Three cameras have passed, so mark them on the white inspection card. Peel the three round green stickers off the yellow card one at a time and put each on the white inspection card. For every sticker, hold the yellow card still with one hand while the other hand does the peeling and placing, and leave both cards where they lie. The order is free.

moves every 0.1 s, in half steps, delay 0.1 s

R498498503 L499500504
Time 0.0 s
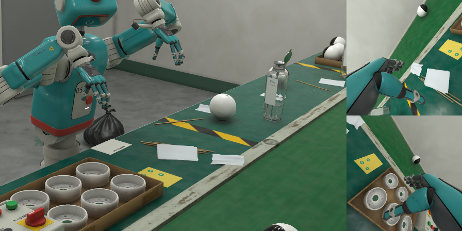C518 R461606591500600500584500446063t510492581i514569582m503570583r492570580l481569568e402601594 L502588642500600500416500554063t510508581i514431582m503430583r492430580l481431568e500571701

Lt504498501i500498499m500499500
Lt524483500i501494497m500494499r500498499
R500500503 L499498502t538462491i502484491m500485497r499491497l498497498
Lt534445478i503480486m500474489r498481490l496494496
Lt509441469i503482485m500476486r497481489l493489491
Lt489456474r498485488l494490490
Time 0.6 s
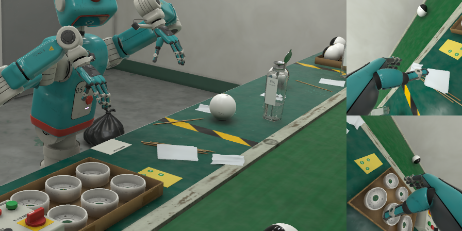C518 R461606591500600500584500446063t510492581i514569582m503570583r492570580l481569568e402601594 L503588642500600500416500554050t548475575i516416574m503414579r491420577l480429566e500571701

Lt484477487i501495495r498492492l496493492
Lm500498497l498497496
Lt495497499
Rm500499500
Ri499500500m500487499r500493501l500499501 Lm501500500
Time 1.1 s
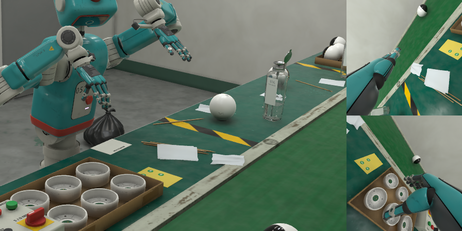C518 R461606591500600500584500446063t510492581i514569582m503570583r492570580l481569568e402601594 L503588642500600500416500554020t538432549i518406564m503400567r488405564l474420558e500571701

Rt500500499i497500499m500471490r500472496l501484505 Lm500499500
Ri496500498m501463475r501461481l504464497
Rt500500498i497500498m501473472r502466465l505459479
Rm501488479r501483468l503474470
Rr501496482l501492476
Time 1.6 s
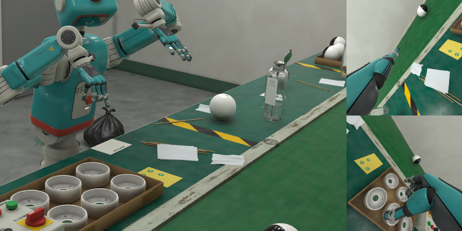C518 R461606591500600500584500446049t510493581i511568582m503535567r492536570l484542570e402601594 L503588642500600500416500554019t536431549i518406564m503398567r488405564l474420558e500571701

Rm501499495r500500494l500500488 Ll500498498
Rm500500497
R498492503l500501498 L498494503e505506493
R498476503m500500499l500500499e511490498 L497478505l500499498e509506484
R498460503498500499500e518482498 L497462505e510500478
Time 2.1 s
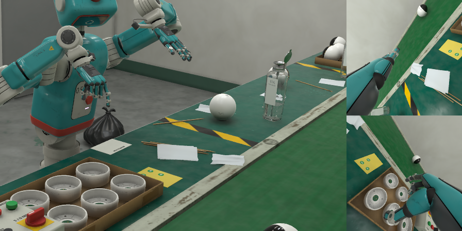C518 R461605591500600500584500446047t510493579i510569580m504529550r493526544l486525540e402600594 L502588642500600500416500554019t536431549i518406564m503398567r488405564l474418556e500571701

R499452504e518472498 L499452504e507490476
R499452504e517468500 L500452503l500499499e503486478
R499458502e514470500 L500458503l500499499e502488480
R499470502e509476501 L499472502e504496481
Le503506485
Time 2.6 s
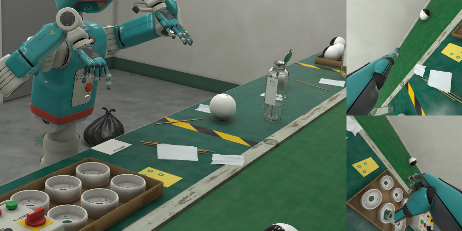C518 R461594591500600499584500446047t510493579i510569580m504529549r493526544l486525539e406593594 L502576643500600500416500554019t536431549i518406564m503398567r488405564l474418556e502569696

R500498503
L500500503
R499496504500500500500
hold
R500500503500498500500t500502499i500496497 L499502502500502500500
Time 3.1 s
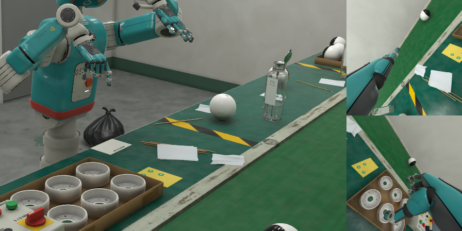C518 R461592591500600499584500446047t510493579i510569580m504529549r493526544l486525539e406591594 L503575642500600500416500554019t536431549i518406564m503398567r488405564l474418556e502569694

R508508503502492501500t500510495i500489493 L500518493501508498500
R517516504503484502500t500511493i500489493e506502499 L504536481504514498500e505512503
R524522504503480502500t500510494i500490495e510502500 L506548475506520499500e504506505
R527524504502478504500t500509496i501491498 L504556473506522499500e504514501
R528530505505474503500t500510499i501489500 L501564474507526500500
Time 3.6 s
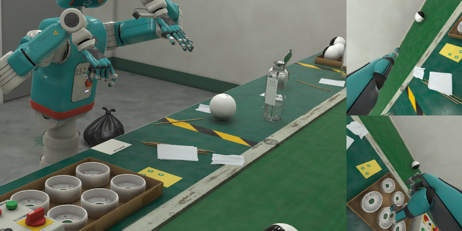C518 R464596591498600501589502455029t510504573i510557573m504529549r493526544l486525539e407592594 L503582638501600503421499562019t536431549i518406564m503398567r488405564l474418556e503571694

R533536506506470502500t500507499i500497499 L499572473507530500500
R539544507506466502500t501515496i502488495m500500498r500500498l501501499 L497582473507532500500
R540550509506464502500t501505500i500497500m500500499r500500499l501501500 L496590475509534501500
R542556510506464499500t501507498i502487496m500500499l500500499 L492596480509536501500
R544564511504462498500t500497502i499502503m500500501r500500501l500500501 L488600486506536502500
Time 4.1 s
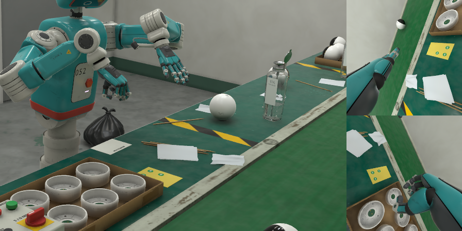C518 R474606592494600506598507482007t511519570i512543570m504529548r493526543l486526539e413597595 L503603630503599510441493581019t536431549i518406564m503398567r488405564l474418556e504581692

R544570514502462497500t501505498i501494498m500500501r500501500l500500499 L484598491505536503500
R542572517503464495500t500497502i499506503r500500501l500500501 L481594496505536503500
R537574516502468494500 L477588501505534503500
R532574517500470493500 L475580507504530505500
R527568517497474493500t500498500 L478570511501526506500
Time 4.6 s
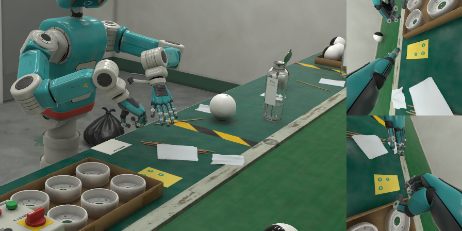C518 R486625595495600507599504516007t511519572i511543573m504529549r493527544l486526539e420606597 L499628628504599515471487595019t536431549i518406564m503398567r488405564l474418556e504596692

R523562516497478493500i500501500 L478562511501524506500
R516556516496482495500 L478556511501522506500
R512548514496484495500 L481546513500518503500
R506528509 L489526509
L494508505499502502500
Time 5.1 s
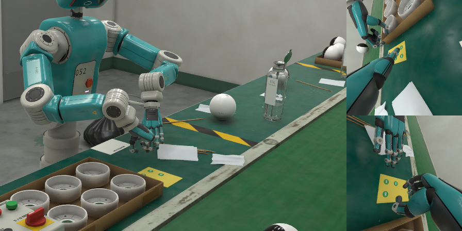C518 R492642598499600505594499535011t511517572i511545573m504529549r493526544l486526540e425613601 L494645630503599515493485599019t536431549i518406564m503398567r488405564l474418556e503605695

L498498503
L500496503500500500500
L500498503
hold
hold
R498496506 L497498505
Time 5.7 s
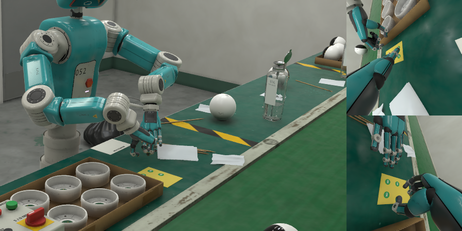C518 R492643598500600504593499536011t511517572i511545573m504529549r493526544l486526540e425614602 L493646630503599515494485599019t536431549i518406564m503398567r488405564l474418556e503606695

hold
L499498504
hold
hold
L498500503
R498506503 L497508500
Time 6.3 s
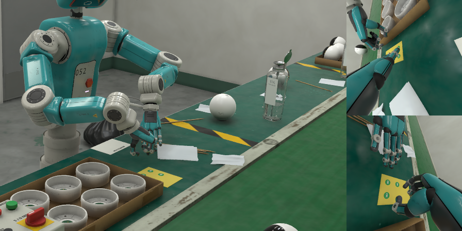C518 R492643599500600504593499536011t511517572i511545573m504529549r493526544l486526540e425614602 L493646631503599515494485599019t536431549i518406564m503398567r488405564l474418556e503606695

R498516503498500499500 L500518497
R500528503 L500528493
R500534503 L500536493
R499530502 L501532496
R498522503 L500524500
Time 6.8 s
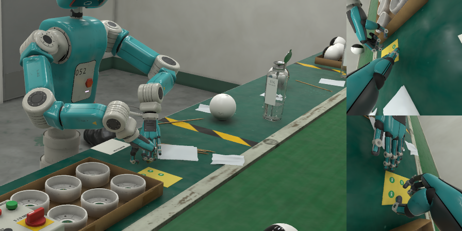C518 R492649599500600504593498536011t511517572i511545573m504529549r493526544l486526540e425616603 L493652629503599515494485599019t536431549i518406564m503398567r488405564l474418556e501609694

L499512502
L498504503
L498500503
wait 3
L499500504
L499502504
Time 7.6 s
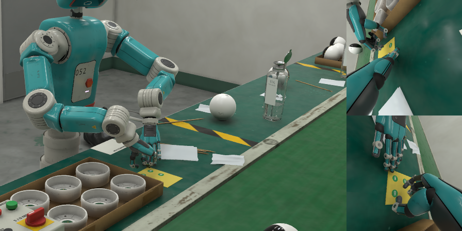C518 R492652599500600504593498536011t511517572i511545573m504529549r493526544l486526540e425617604 L493655628503599515494485599019t536431549i518406564m503398567r488405564l474418556e500610693

hold
L499502502m500499499
hold
hold
Lm501501501
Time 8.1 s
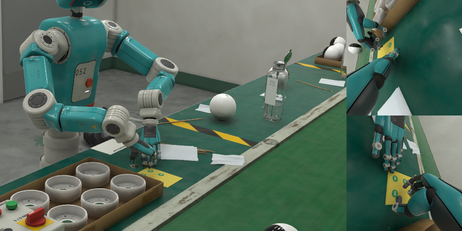C518 R492652599500600504593498536011t511517572i511545573m504529549r493526544l486526540e425617604 L494656628503599515494485599020t536431549i518406564m502397566r488405564l474418556e500611693

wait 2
Lm500502501
L499500504m500502502
Lm500503503
L498500503m500502502
L498500503
Lm500503503
Lm501503503
hold
Lm501503504
R500506503
R504518505500498497500 L499502504
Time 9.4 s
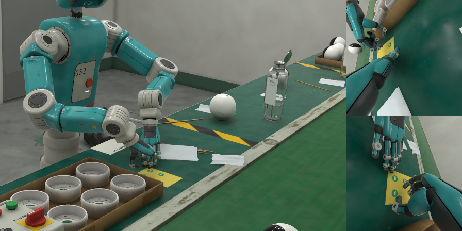C518 R492652599500600504593498536011t511517572i511545573m504529549r493526544l486526540e425617604 L494656628503599515494485599020t536431549i518406564m503398565r488405564l474418556e500611693

R504522505 Lm501504504
R502518504500500500500 L498500503
R500512503 Lm500504505
R499506502
R498502503 Lm500504505
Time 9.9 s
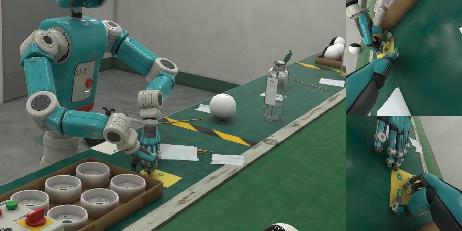C518 R493657599501600504593498537011t511517572i511545573m504529549r493526544l486526540e426619605 L494656628503599515494485599020t536431549i518406564m503398565r488405564l474418556e500611694

R498500503 L499502504m501505506
R498500503 Lm501505506
Lm501506507
L499500502
Lm500505506
hold
R500500503
R504500505 Lm500506506
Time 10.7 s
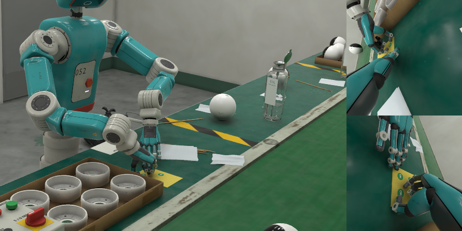C518 R493657599501600504593498537010t511517572i511545573m504529549r493526544l486526540e426619605 L494656628503599514494486599020t536431549i518406564m503398567r488405564l474418556e500611693

R504500505t500500501
R504500505i499500500
R505500506
R505500506 Lm501506506
hold
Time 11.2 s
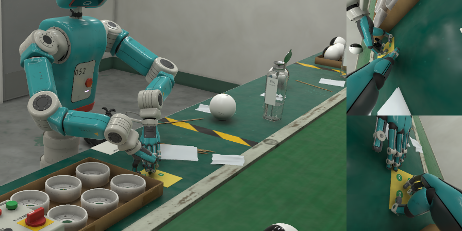C518 R494657599501600504593498537012t511515572i511545573m504529549r493526544l486526540e428619606 L493656628503599514494486599019t536431549i518406564m502398567r488405564l474418556e500611693

Rt500504500 L499502504
Rt500505500
Rt500506500
hold
R502502504t500507500 Lm501507507
R504502505t500508499
hold
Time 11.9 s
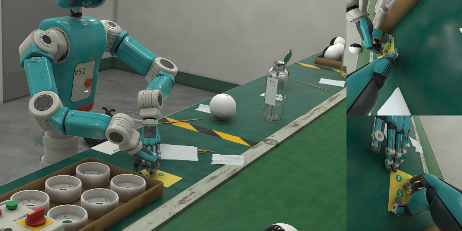C518 R495657599501600504593498537010t511517572i511545573m504529549r493526544l486526540e428619606 L494656628503599514494486599019t536431549i518406564m503398567r488405564l474418556e500611694

R501500506i500501500
hold
Rt500500501
Rt500498501i500501501
Rt500497501
hold
Rt500503501i500496501 Lm500507507
hold
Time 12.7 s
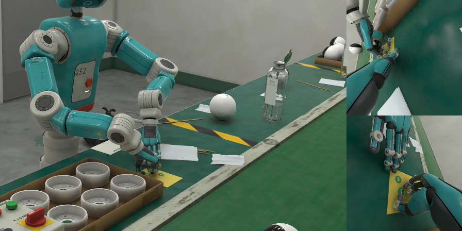C518 R495657600501600504593498537007t511520572i511545573m504529549r493526544l486526540e429619606 L494656628503599514494486599019t536431549i518406564m503398567r488405564l474418556e500611694

Ri500495500 Lm500507508
Rt500499500i500498500
Rt501501498i501496498m500500499r500500499l501500499
R499500502t501503497i501495497m500500498r500500498l501500498
Rt501504498i501495498 Lm501508508
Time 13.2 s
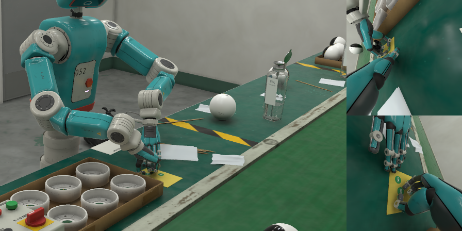C518 R495657600501600504593498537005t511521572i511542573m504529548r493526543l486526539e429619606 L494656628503599514494486599019t536431549i518406564m503399567r488405564l474418556e500611694

Rm500500498r500500498l500500498 Lm501507507
R498500503t500503499i500497499m500500498r500500498
Rm500500498 Lm500507506
Rt500502499l500501499
Rt501503499r500501499 Lm500507506
L499500504
R498496503t501504499i501496499 Lm501508507
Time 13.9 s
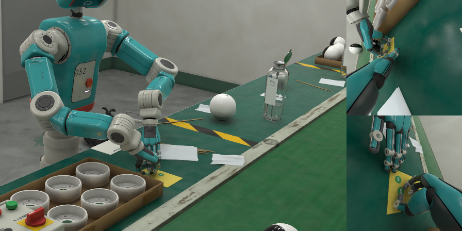C518 R495657600501600504593498537005t511521572i511542573m504529545r493527540l486527536e429619606 L494656628503599514494486599019t536431549i518406564m503399567r488405564l474418556e500611694

R498490503m500500499l500500499 L498502503
R498484503t500504499r500500499 Lm500508507
R498482503t500503499i500497499
R498486503 Lm500507507
Rl500500501
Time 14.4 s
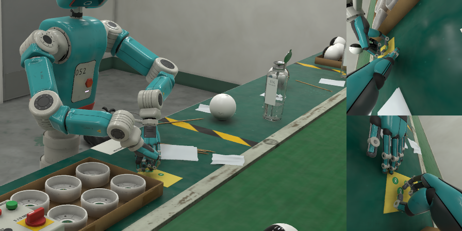C518 R495654600501600504593498537005t511521572i511542573m504529544r494527539l486527535e428618605 L494656628503599514494486599019t536431549i518406564m503400567r488405564l474418556e500611693

Rm500500501r500500501 Lm501507507
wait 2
R493496507 Lm501508508
R486494510
R479494512500498500500
R478496514 Lm501507507
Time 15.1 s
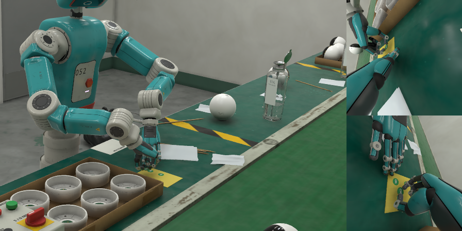C518 R494654600501600504593498537005t511521572i511542573m504529545r494527540l485527536e427618605 L494656628503599514494486599019t536431549i518406564m503399567r488405564l474418556e500611693

R477498516500498500500
R471498517500498500500 Lm501506507
R466496520500496500500
R462496523
R457498524500498500500 L499502504
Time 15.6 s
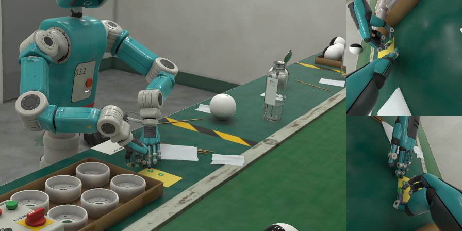C518 R487653604501600504592498539005t511521572i511542573m504529545r494527540l485527536e419619604 L494656628503599514494486599019t536431549i518406564m503399568r488405564l474418556e500611693

R453498526500496500500 Lm501506506
R449498528500496500500 Lm501507506
R445498533500496500500 Lm501506506
R444498539500496500500 Lm501505505
R444498542500494500500
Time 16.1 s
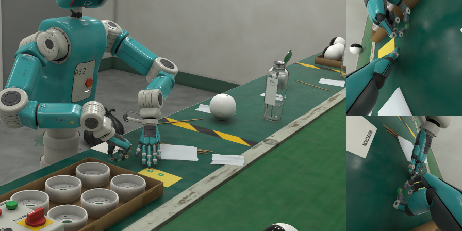C518 R474653611501600504591497542005t511521572i511542573m504529545r494527540l485527536e406617602 L494656628503599514494486599019t536431549i518406564m503400569r488405564l474418556e500611694

R448500549500494500500
R454500556500494500500 L499502504m500505504
R464500562500494500500 Lm500505504
R478500567500494500500 Lm500504503
R492500568 Lm500504502
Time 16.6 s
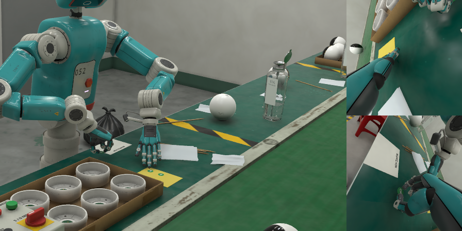C518 R462653624501600504589497546005t511521572i511542573m504529545r494527540l485527536e395612603 L494656628503599514494486599018t536431549i518406564m503400569r488405564l474418556e500611694

R503500566499496502500 Lm500503502
R510502558499496502500 Lm500503501
R517502553500496500500
R518500547 Lm500502501
R519500543500498500500 Lm500503503
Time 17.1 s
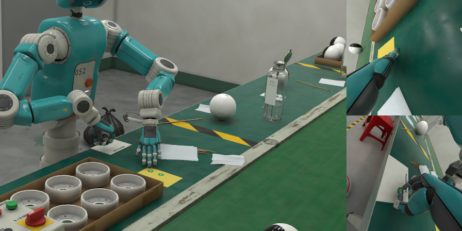C518 R462653639501600504587498549005t511521572i511542573m504529545r494527540l485527536e399622607 L494656628503599515494486599019t536431549i518406564m503399566r488405564l474418556e500611693

R516502536500498500500 L498500503
R515502530500498500500 Lm500503504
R513500526 L498502503
R513500524500498500500 Lm500504505
R512502521
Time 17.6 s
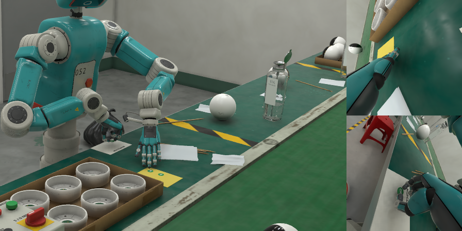C518 R468654649501600504586498551005t511521572i511542573m504529545r494527540l485527536e407629612 L494656628503599515494485599019t536431549i518406564m503398566r488405564l474418556e500611693

R510504517
hold
Lm501505506
R499498502
hold
R500500503
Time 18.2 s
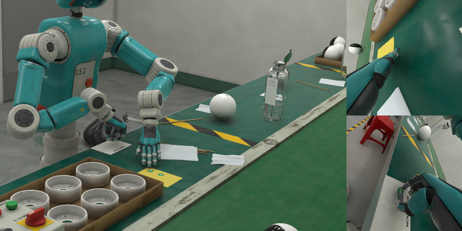C518 R470654652500600504586498552005t511521572i511542573m504529545r494527540l485527536e410631615 L494656628503599515494486599019t536431549i518406564m503398566r488405564l474418556e500611693

R500508503
R502514504 Lm501505506
R500512503502500501500
R499508502 Lm500506506
Lm500505506
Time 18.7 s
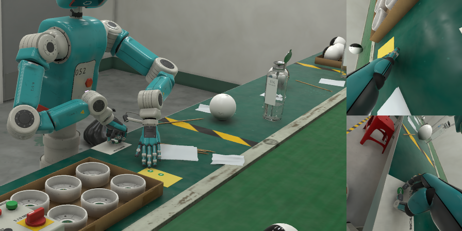C518 R470657652500600505586498551005t511521572i511542573m504529545r494527540l485527536e410631615 L494656628503599514494486599020t536431549i518406564m503398566r488405564l474418556e500611693

R499502502
Lm501506506
Lm501506506
hold
hold
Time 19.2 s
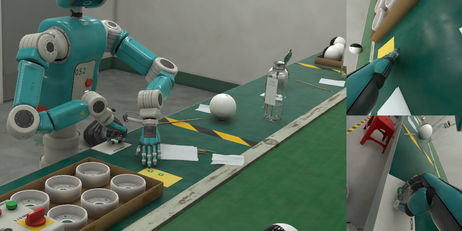C518 R470657652500600505586497552005t511521572i511542573m504529545r494527540l485527536e410631615 L494656628503599514494486599019t536431549i518406564m503398567r488405564l474418556e500611693

Rt500502499i500498499
Rt499500500i500499500 Lm501506506
Rt500498500i500502500
R499500502t500497500i500503500
Lm500507507
hold
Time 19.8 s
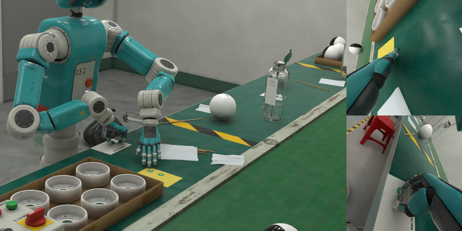C518 R470657652500600505586498552007t511519571i512543572m504529545r494527540l485527536e410631615 L494656628503599514494486599019t536431549i518406564m503398567r488405564l474418556e500611693

Rt500498501
hold
hold
hold
R499498502t500498500
R499494502 Lm501507507
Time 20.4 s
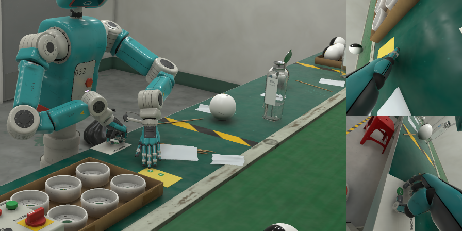C518 R470657652500600505586498552009t511518572i511545573m504529545r494527540l485527536e410631615 L494656628503599514494486599019t536431549i518406564m503399567r488405564l474418556e500611693

R497492498
R492490490m500500502r500500501l500500501 L499500504
R490492483m500500503
R487492476500502500500m500500503r500500502 L498502503
R485494473r500499503l501499502
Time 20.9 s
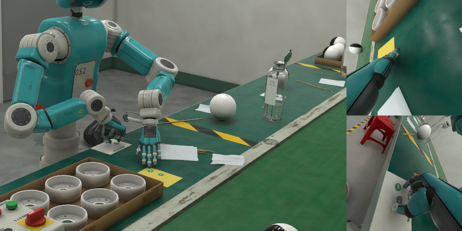C518 R469655649500600505586498551011t511516572i511545573m504529547r494527541l485527537e408630613 L494656628503599514494486599019t536431549i518406564m503399567r488405564l474418556e500611694

R484494467498502499500m500500501
R483494459498504499500
R481494450500504500500
R484494443500504500500
R487492435500506500500
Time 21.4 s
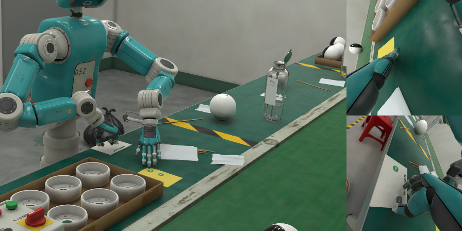C518 R465654639500600504587497549011t511516572i511545573m504529549r494526544l486526539e401622607 L493656628503599514494486599019t536431549i518406564m503399567r488405564l474418556e500611693

R497492427500506500500
R509492424500508500500 Lm501507507
R527494426499508502500
R545494432498508499500
R558494441498508499500
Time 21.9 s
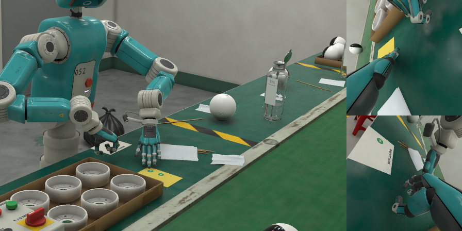C518 R468652618500600505590498543011t511516572i511545573m504529549r494526544l486526539e398614602 L493656628503599514494486599019t536431549i518406564m503399567r488405564l474418556e500611694

R568494452500510500500
R572496463500508500500
R571496472500506500500 L499500504
R565498477498506499500
R559498482498506499500 L499502504
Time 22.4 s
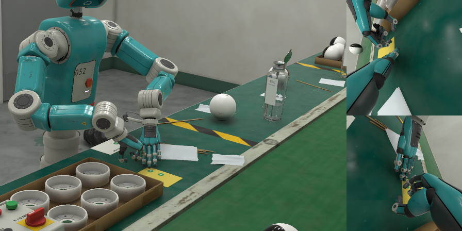C518 R484652607501600505593498537011t511516572i511545573m504529549r494526544l486526539e416618603 L494656628503599514494486599019t536431549i518406564m503399567r488405564l474418556e500611694

R552498488498506499500
R547498492
R540498491499504502500
R533498494
R528500495500502500500 L498500503
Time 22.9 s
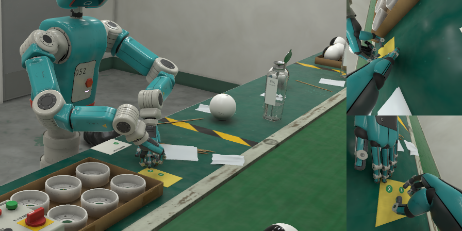C518 R499651602500600504594498533011t511516572i511545573m504529549r494526544l486526539e430618606 L494656628503599514494486599019t536431549i518406564m503399567r488405564l474418556e500611694

R524502497
R516500499498502499500 L498502503m500506507
R506498502
hold
hold
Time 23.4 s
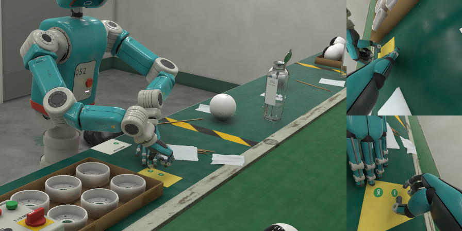C518 R504652601501600504595498532011t511516572i511545573m504529549r494526544l486526539e437616608 L494656628503599514494486599019t536431549i518406564m503399568r488405564l474418556e500611694

Lm500506506
L499502504
R498502503500508500500 Lm500505505
R500508503501520498500
R501512506500530500500
R501512506500534500500 L499502504
R499512504500526500500 Lm500504504
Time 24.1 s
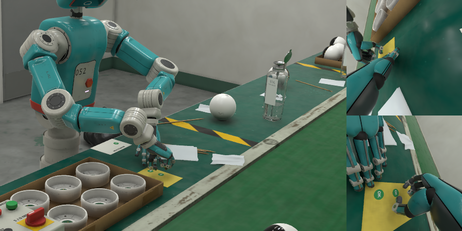C518 R504653601502600504597497522011t511516572i511545573m504529549r494526544l486526539e435618608 L494656628503599514494486599019t536431549i518406564m503400569r488405564l474418556e500611694

R499512504500512500500 Lm500504503
R498510503 Lm500504503
R499508502 Lm500504502
Lm500503502
R498500503 L498500503m500503501
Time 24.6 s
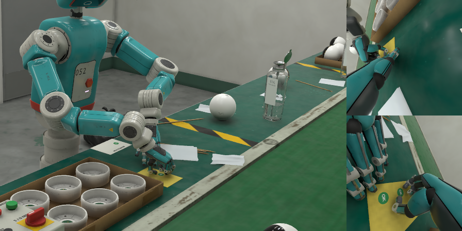C518 R505657601502600504600498508011t511516572i511545573m504529549r494526544l486526539e434620609 L494656628503599514494486599019t536431549i518406564m503399568r488405564l474418556e500611694

Rt500501501 L498500503
Ri499501501 Lm500502501
L499502504m500501500
Lm500503503
Lm500503504
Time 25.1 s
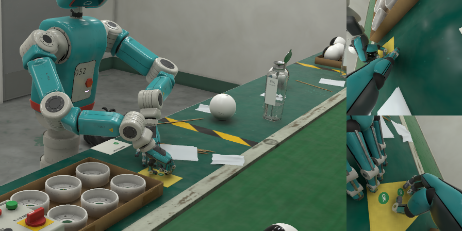C518 R505657601502600504600498508010t511517572i511545573m504529549r494526544l486526539e434620609 L494656628503599515494485599019t536431549i518406564m503399566r488405564l474418556e500611693

R500502503
R504502505 Lm500503505
R505500506i499502501 L499502502
R507500505t501501501 Lm500502503
R505500503 Lm500504505
R505502503
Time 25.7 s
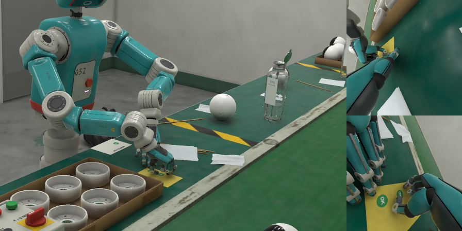C518 R506657601502600504600498508012t511515572i511545573m504529549r494526544l486526539e436619610 L494656628503599515494486599019t536431549i518406564m503398566r488405564l474418556e500611693

R505502503i500501500
Rt501504500
Rt501506500i500500499
Ri500499499 Lm501505504
Rt501509498i501494498
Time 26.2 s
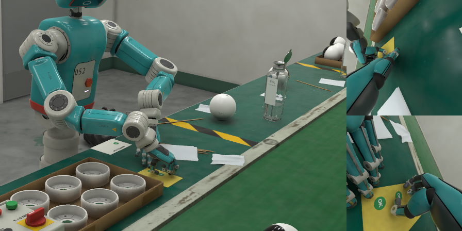C518 R507657601502600504600498508015t511513572i511546573m504529549r494526544l486526539e437619610 L494656628503599514494486599019t536431549i518406564m502398567r488405564l474418556e500611693

Rt501513495i502487494m500500498r500500498l500500499 Lm501504504
R499500504t502518491i504482489l500500498 L498500503m500505505
R500498503t499495502i499505502m500500501r500501500l500500501 Lm500504505
R500496503t499490504r500500501l500500501 Lm500505505
hold
